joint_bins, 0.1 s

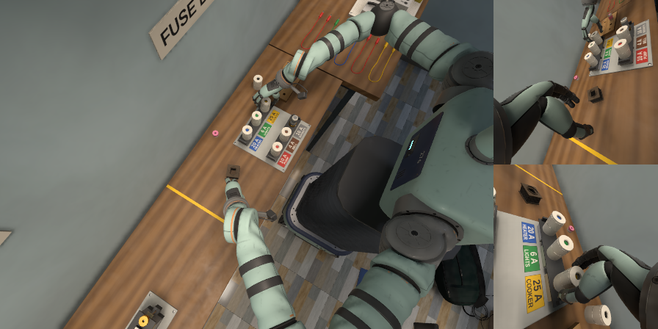R joints 74 48 -73 97 74 -58 50, 541 -67 76, -1 -1 -100, 78 63 -1, 46, tips 13 10 104, 17 69 106, 3 69 106. L joints 67 97 -71 119 107 -42 8, 450 301 151, 0 0 -100, -76 65 0, 46, tips 13 -10 104, 18 -69 105, 4 -69 105. Torso joints 251. Base. Camera 370 397 860, 14 -27 -95, -86 -51 2

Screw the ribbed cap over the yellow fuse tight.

127 124 134 111 174 122 55 150 128 128 128 128 128 128 128 128 128 128 128 128 128 128 128 128 146 128 128 128 128 128 128 128 128 128 128 128 128 128
